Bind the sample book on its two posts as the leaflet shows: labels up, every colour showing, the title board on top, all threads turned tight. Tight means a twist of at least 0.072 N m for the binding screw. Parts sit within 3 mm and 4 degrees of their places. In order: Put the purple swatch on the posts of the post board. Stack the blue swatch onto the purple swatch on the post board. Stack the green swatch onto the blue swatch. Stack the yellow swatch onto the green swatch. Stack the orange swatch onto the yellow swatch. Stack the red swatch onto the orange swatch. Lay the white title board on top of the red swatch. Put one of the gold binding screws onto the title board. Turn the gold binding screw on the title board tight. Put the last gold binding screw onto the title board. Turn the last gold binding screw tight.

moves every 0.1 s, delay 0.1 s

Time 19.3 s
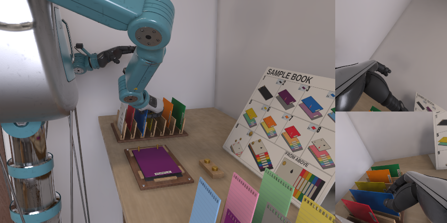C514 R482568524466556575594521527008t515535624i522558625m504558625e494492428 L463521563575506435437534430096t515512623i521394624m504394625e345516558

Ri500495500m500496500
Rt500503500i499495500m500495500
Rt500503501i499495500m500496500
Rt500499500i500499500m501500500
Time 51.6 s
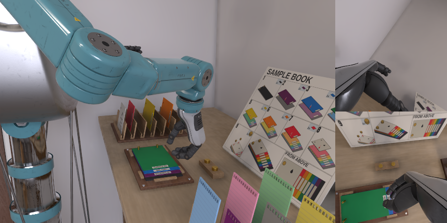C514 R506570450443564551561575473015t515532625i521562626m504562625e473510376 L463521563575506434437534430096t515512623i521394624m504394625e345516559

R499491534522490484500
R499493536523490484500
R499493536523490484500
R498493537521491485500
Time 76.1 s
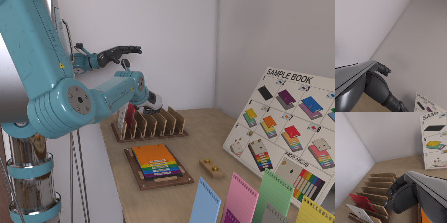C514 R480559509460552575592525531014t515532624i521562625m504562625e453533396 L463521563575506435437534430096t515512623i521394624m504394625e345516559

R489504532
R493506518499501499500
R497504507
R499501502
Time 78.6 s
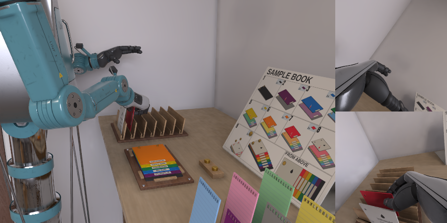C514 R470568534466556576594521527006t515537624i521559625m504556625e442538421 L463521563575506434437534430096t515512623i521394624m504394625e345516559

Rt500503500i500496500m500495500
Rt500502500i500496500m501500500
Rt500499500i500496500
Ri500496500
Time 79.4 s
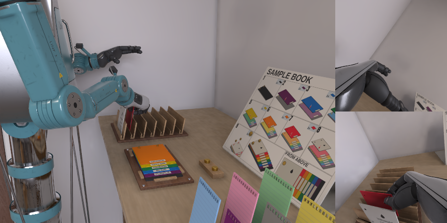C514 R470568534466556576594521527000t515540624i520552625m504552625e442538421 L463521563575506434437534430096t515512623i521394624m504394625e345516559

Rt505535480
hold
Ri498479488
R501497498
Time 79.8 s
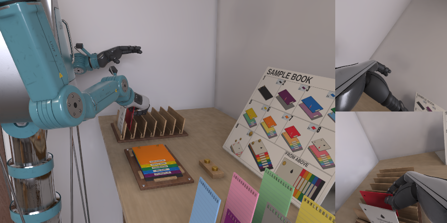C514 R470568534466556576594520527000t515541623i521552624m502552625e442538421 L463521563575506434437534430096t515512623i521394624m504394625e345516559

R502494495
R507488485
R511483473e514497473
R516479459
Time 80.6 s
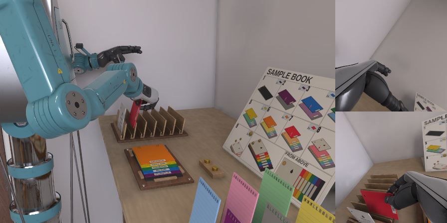C514 R480556509464556574593525525000t516541623i521552624m502551625e450534400 L463521563575506434437534430096t515512623i521394624m504394625e345516558

R518506466487505523500e526485485
R518511468485506526500
R518512468484505527500
R518511468484505527500t504534481i498477488m503486492
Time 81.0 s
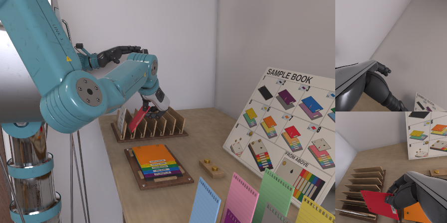C514 R486559494451556567581558511000t516541623i521552624m502551625e460528392 L463521563575506435437534430096t515512623i521394624m504394625e345516558

R517511469485505527500
R517512469485506527500
R517513468484506527500t503534481i498477487m500487493
R517512468484505526500
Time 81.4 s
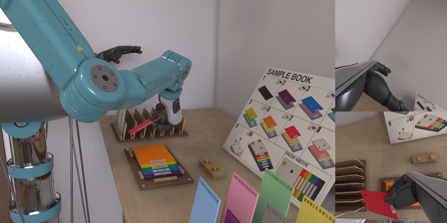C514 R493564480435547560551585489000t516541623i521552625m506552625e468523393 L463521563575506435437534430096t515512623i521394624m504394625e345516559

R516512470485505525500
R513513475487504522500m504486492
R510514480490503517500
R505512488494502509500
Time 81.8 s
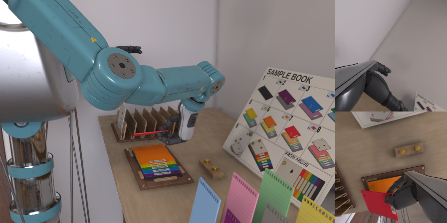C514 R499569468425534557518593468000t516541623i521552625m502551625e476519399 L463521563575506435437534430096t515512623i521394624m504394625e345516559

R502508495
R500504499499500500500
hold
hold
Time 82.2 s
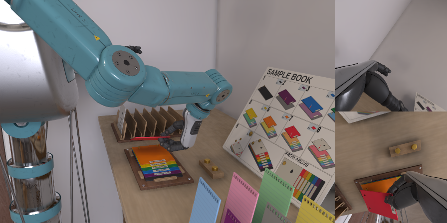C514 R500571466424532556513593465000t516541623i521552625m503551625e477518402 L463521563575506435437534430096t515512623i521394624m504394625e345516559

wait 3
Rt502534481
hold
hold
R504505501504498497500
R506510502507496494500
R505511501505497495500
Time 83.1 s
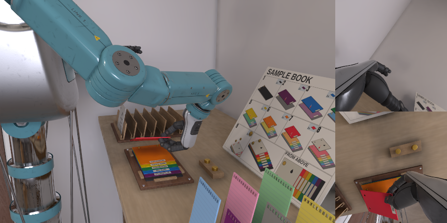C514 R500572466424532556515593467000t516541623i521552625m503551625e477518402 L463521563575506434437534430096t515512623i521394624m504394625e345516559

R502508500502499498500
R500506500
R500505500500500499500
R500505500498500496500
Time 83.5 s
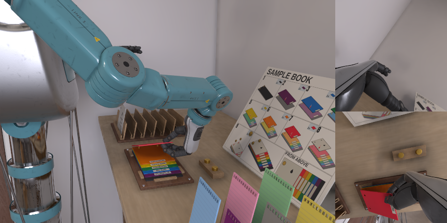C514 R501576467423533556519594472000t516541623i521552625m503551625e477519403 L463521563575506434437534430096t515512623i521394624m504394625e345516559

R500505500496500493500
R500505499495500491500
R499504498496500491500
R499503499497500494500
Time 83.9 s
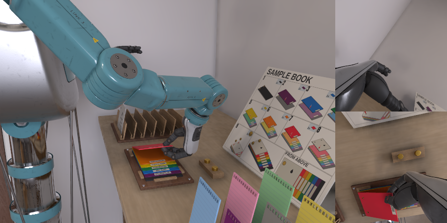C514 R502578466427542554528590468000t515541623i521552625m503551625e476519401 L463521563575506434437534430096t515512623i521394624m504394625e345516559

hold
hold
hold
Rt502533482m502485491
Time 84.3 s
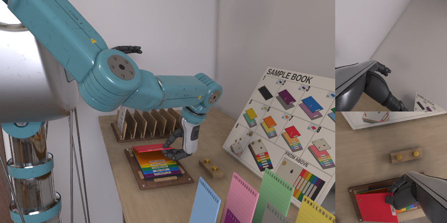C514 R502579466429547553532588465000t515541623i521552625m503552625e475520400 L463521563575506434437534430096t515512623i521394624m504394625e345516559

hold
hold
R500498500497500497500t500518493i499488495m500492496
R500496499494499493500t499500500i499500500m499499500
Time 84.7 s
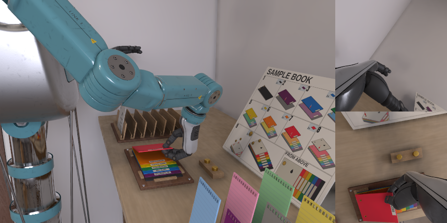C514 R501579466429547552533588465000t515541623i521552625m505552625e475520400 L463521563575506434437534430096t515512623i521394624m504394625e345516559

R501496497492499490500t500499500i500501500m499501500
R501498496492499489500t500499500i500501500m499501500
R502499492494499493500t500499499i500501499m500502499
R502500488t500499499i500502499m500502499
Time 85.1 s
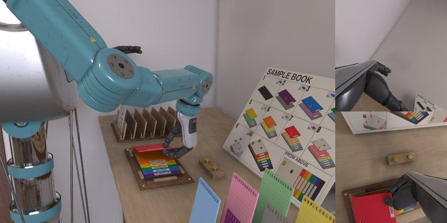C514 R502579465436562545545578457001t515538624i521555625m503554626e475519398 L463521563575506434437534430096t515512623i521394624m504394625e345516559

R503500486t500494500i500507500m500509499
R503498486501500500500t500493500i500508500m500507500
R502493490502499498500t500495501i500505501
R501487496504498495500i500501500e499495484
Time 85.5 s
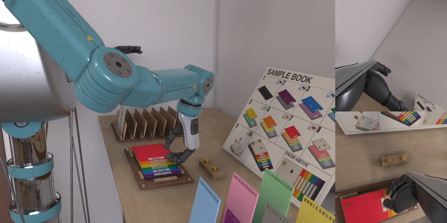C514 R503578459437563545546577456014t515533624i521562625m503561625e475518394 L463521563575506434437534430096t515512623i521394624m504394625e345516559

R498479500508496492500i500499500
R495475502512494489500t500501500
R488479508517493486500
R481485515520491485500
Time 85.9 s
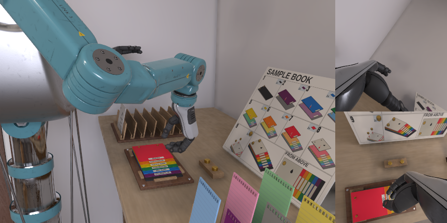C514 R502569459442565550559575470015t515532624i521562625m504561625e472517385 L463521563575506434437534430096t515512623i521394624m504394625e345516559

R476489521522490484500
R474492524523489484500
R473493524524489484500
R472494524523490484500
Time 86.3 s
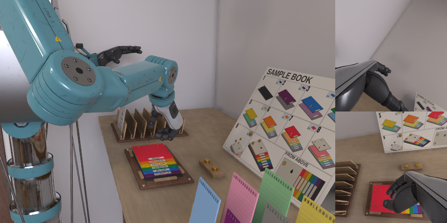C514 R492565469449560561578563504014t515532624i521562625m504561625e462519375 L463521563575506434437534430096t515512623i521394624m504394625e345516559

R473494527521491484500
R474494533518493485500
R475493543512496487500
R476493551507500489500
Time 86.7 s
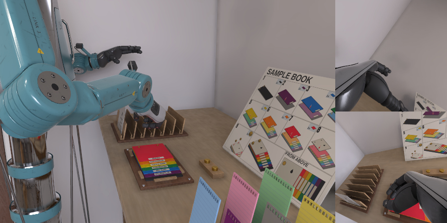C514 R481562482453552571587539529014t515532624i521562625m504561625e452523373 L463521563575506434437534430096t515512623i521394624m504394625e345516559

R478493556503502491500
R478494556502503491500
R480497552501502492500
R483500544500502494500e482512543
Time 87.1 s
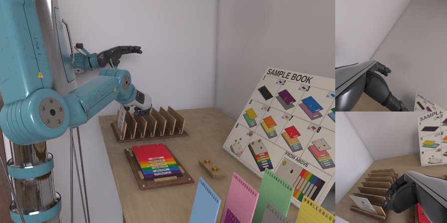C514 R472559505462555575593525529014t515532624i521562625m504561625e442535392 L463521563575506435437534430096t515512623i521394624m504394625e345516559

R488503531
R492505517500501498500
R497504507
hold
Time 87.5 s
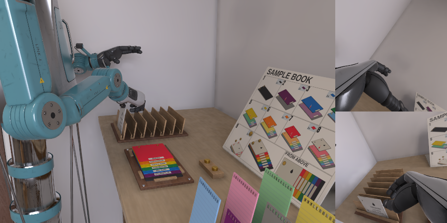C514 R467561517466556575594521527014t515532624i521562625m504561625e436539405 L463521563575506435437534430096t515512623i521394624m504394625e345516558

R500500500
hold
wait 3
R496507510501500501500
R491513520
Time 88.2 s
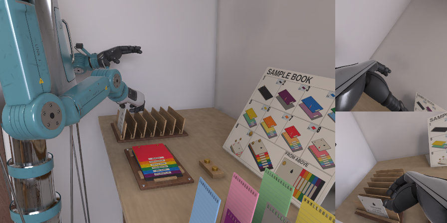C514 R467561517466556575594521527014t515532624i521562625m504561625e435539406 L463521563575506435437534430096t515512623i521394624m504394625e345516558

R490514522
R491512518
R494509512
R496506508
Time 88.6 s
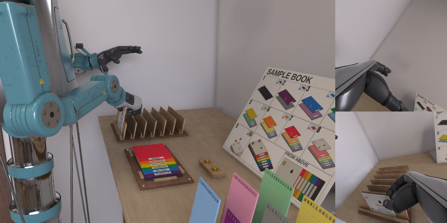C514 R464566525466555576594521527014t515532624i521562625m504561625e432539413 L463521563575506435437534430096t515512623i521394624m504394625e345516559

R498503504
hold
hold
Rt500502500i500499500m501497500
Rt500504500i500496500m501495500
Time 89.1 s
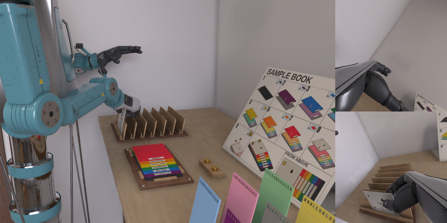C514 R462568527466556576594521527014t515532624i521562625m504561625e431540415 L463521563575506434437534430096t515512623i521394624m504394625e345516559

Rt500504500m500495500
Rt500504500i500496500m500495500
Rt500504500i500496500m500495500
Rt500504500i500496500m500495500
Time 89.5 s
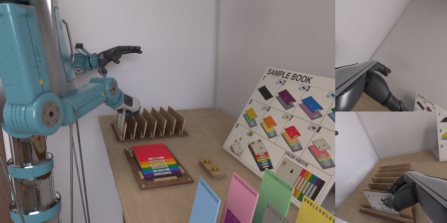C514 R462568527466555576594521527006t515536624i521558625m504556625e431540415 L463521563575506434437534430096t515512623i521394624m504394625e345516559

Rt500504500i500496500m500496500
Rt500499500i500496500m500500499
Rt500501499i500499500m500498499
Rt501516494i500492496m500494497
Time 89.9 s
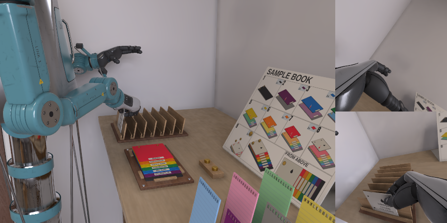C514 R463568527466555576594521527000t515538625i521554625m504553626e431540415 L463521563575506434437534430096t515512623i521394624m504394625e345516559

Rt503530486i499484492m501489495
Rt505538479i498478488m501486493
Rm501486492
Rt505535480
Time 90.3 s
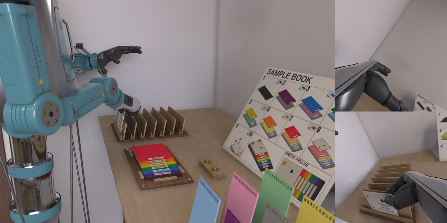C514 R462568527466556576594521527000t516541624i522552624m505553626e431540415 L463521563575506434437534430096t515512623i521394624m504394625e345516559

hold
R501497499
R503493495
R507487484
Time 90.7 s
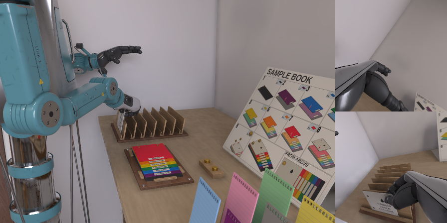C514 R463567527466555576594521527000t516541623i522552624m504552625e431540415 L463521563575506434437534430096t515512623i521394624m504394625e345516559

R512481471e514498472
R517475459
R520473451
R521477451498500504500
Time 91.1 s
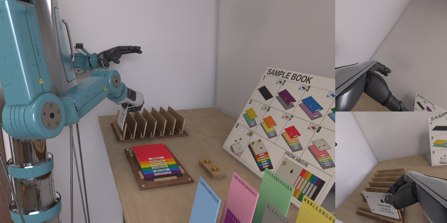C514 R467559516466556576594521527000t516541623i522552625m504552625e436539405 L463521563575506434437534430096t515512623i521394624m504394625e345516559

R521484455495501508500
R522495464491503515500
R522506472487505521500
R522512476484506525500e532490502
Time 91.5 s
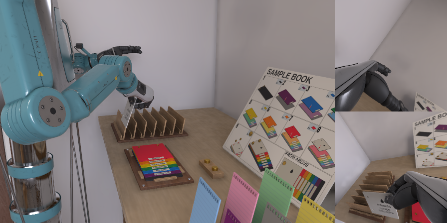C514 R476553497461557573591534523000t516541623i522552625m504552625e444534390 L463521563575506434437534430096t515512623i521394624m504394625e345516559

R521515477483506527500
R522515477483506527500
R521515478483506527500
R521515478483506526500
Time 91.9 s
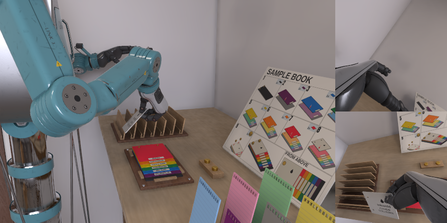C514 R485559487446555564573569503000t516541623i522552625m504552625e457530392 L463521563575506435437534430096t515512623i521394624m504394625e345516559

R521515478483507526500
R522516477483507526500
R521516478484506526500
R517516481486505522500
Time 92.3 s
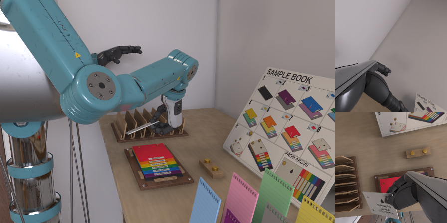C514 R493565477432545557540589477000t516541623i522552625m504552625e467526400 L463521563575506435437534430096t515512623i521394624m504394625e345516558

R513515485489504517500i498477487m501486492
R507513491493502509500
R503510496497501503500
hold
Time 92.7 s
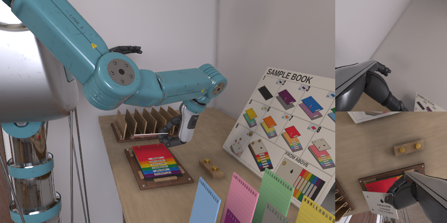C514 R499570470424535555514591462000t516541623i521552625m507552625e475521407 L463521563575506435437534430096t515512623i521394624m504394625e345516558

R500502500
hold
hold
hold
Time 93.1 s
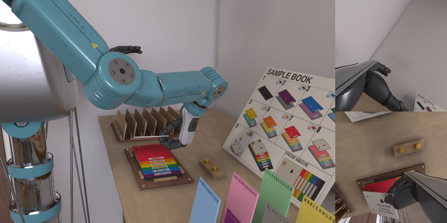C514 R499572470425536555514591461000t516541623i520552624m507552625e475521408 L463521563575506435437534430096t515512623i521394624m504394625e345516558

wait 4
R503505500500498498500
R506509500501496495500
R505509501
R503506500
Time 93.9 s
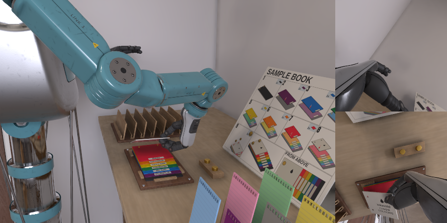C514 R500574470424538553518591462000t516541623i520552624m507552625e475521409 L463521563575506434437534430096t515512623i521394624m504394625e345516559

R501504500
R500503500
Rt506534481i499478488m498485492
hold
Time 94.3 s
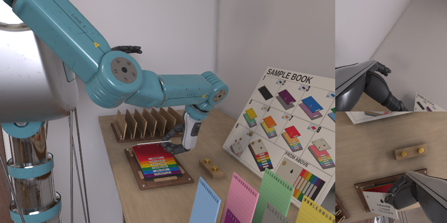C514 R500576470424538553520590462000t516541623i520552624m507552625e475521409 L463521563575506434437534430096t515512623i521394624m504394625e345516559

hold
Rm501487492
hold
hold
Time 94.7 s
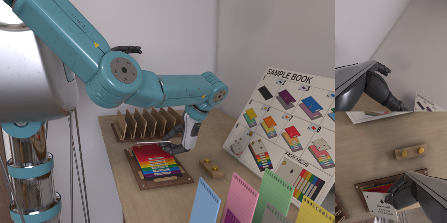C514 R500576470424538553520591462000t516541623i520552625m503551625e475521409 L463521563575506434437534430096t515512623i521394624m504394625e345516559

hold
R500500501500499498500t502519492i499488494m500493496
R500501502501499496500t499500500i500499500m499500500
R499501501501499497500t500499500i500501500m500501500
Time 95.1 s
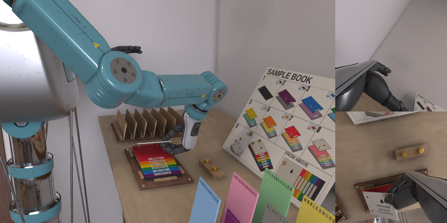C514 R500576470425540552522590463000t516541624i520553625m505552625e475521409 L463521563575506434437534430096t515512623i521394624m504394625e345516559

R500500500500499498500t500499500i501501500m500501500
R501500499497499496500t501499499i500502499m500502499
R502500499494499493500t500498500i500502500m500502500
R503500498493498491500t500493500i500507500m500508500
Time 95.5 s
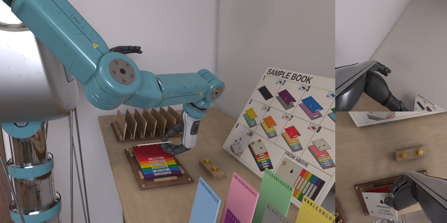C514 R501577470426545550527588461001t516538624i520555625m505554625e474521408 L463521563575506434437534430096t515512623i521394624m504394625e345516559

R506500496493498491500m500507500
R517499489494499493500t500496501i501504501
R526498483496499495500
R518495488498496495500
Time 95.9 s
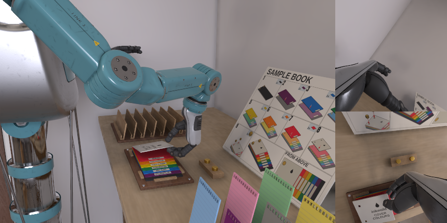C514 R506577467431558544538580454014t515532624i521562625m505561625e476520407 L463521563575506434437534430096t515512623i521394624m504394625e345516559

R503492497500492493500
R492488505500487488500
R488486508500482483500
R487488509500479481500
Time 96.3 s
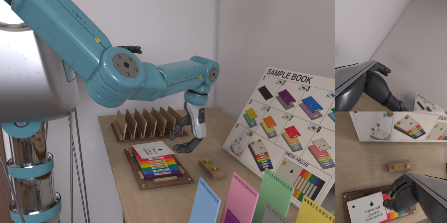C514 R507573466435568534555573460014t515533625i521561626m505562625e477519405 L463521563575506434437534430096t515512623i521394624m504394625e345516559

R486492509500479480500
R486496509501479480500
R486498509501478480500e497500488
R485500509500478481500
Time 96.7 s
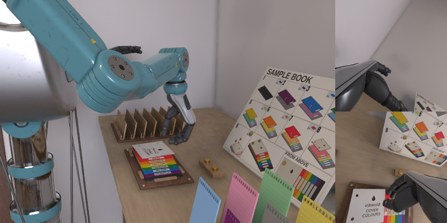C514 R502571469450585516584552483014t515533625i521561626m505562625e474520399 L463521563575506434437534430096t515512623i521394624m504394625e345516559

R485500508500479481500
R484500508501479481500
R485500507500478480500
R485500507500479480500
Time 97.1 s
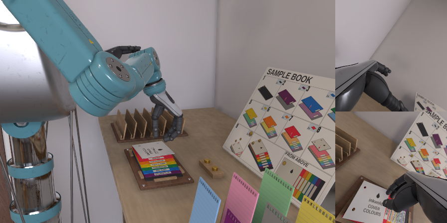C514 R496571472474596503596525512014t515533625i521561626m505562625e473520395 L463521563575506434437534430096t515512623i521394624m504394625e345516559

R486500507500481482500
R489501505501485486500
R492501504501489491500
R496501502500494495500
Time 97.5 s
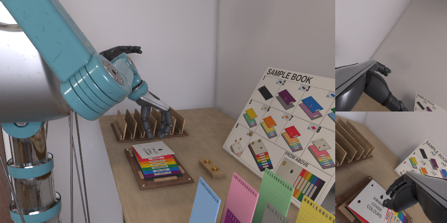C514 R492571474498600500593502536014t515533625i521561626m505562625e470521391 L463521563575506434437534430096t515512623i521394624m504394625e345516559

hold
R500500500
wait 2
Rt499492502i500511501m499504501
Rt498470501i500534498m499523501
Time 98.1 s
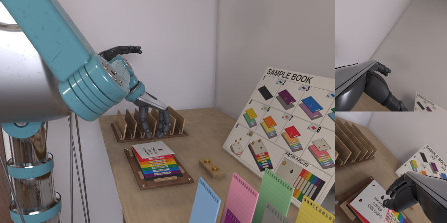C514 R492571474501600500592500540014t515533625i521561626m505562625e470521391 L463521563575506434437534430096t515512623i521394624m504394625e345516559

Rt498450494i500554489m499547495
Rt500444484i500554482m500558485
Rt501458481
Rt499477485i500518489
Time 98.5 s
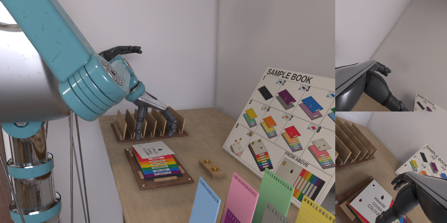C514 R492571474500600500592500539096t514487622i522612618m503605622e470521391 L463521563575506434437534430096t515512623i521394624m504394625e345516559

Rt501492493m501510493
Rt501497497
Rt501503503i500497503m500497503
R499503502t500510508i500491508m500490509
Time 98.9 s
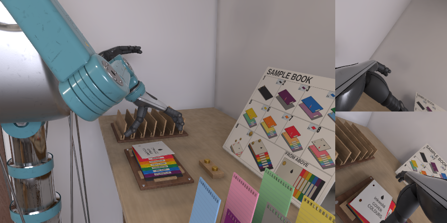C514 R492571474500600500592500539096t515465608i522630607m504629609e470521391 L463521563575506434437534430096t515512623i521394624m504394625e345516559

R498506505t500513509i500487510m500488509
R496510509t500511507i500486510m500487509
R495513512501500499500i500493505m500494504e498505511
R495515511t500503502i500494503m500495503
